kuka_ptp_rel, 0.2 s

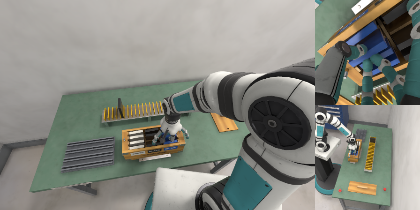R joints -30 7 138 0 37 12, 357 172 142, -2 -1 -100, 96 29 -2, 10, tips 0 -14 147, 89 -29 145, 8 10 147, -7 10 146, -89 -29 145. Torso joints 667. Base. Camera 17 197 826, 61 7 -79, 12 -99 0

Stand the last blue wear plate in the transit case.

PTP_REL {A1 -0.29, A2 0.65, A3 0.17, A4 -0.67, A5 -0.96, A6 0.63}
GRIP(0.0)
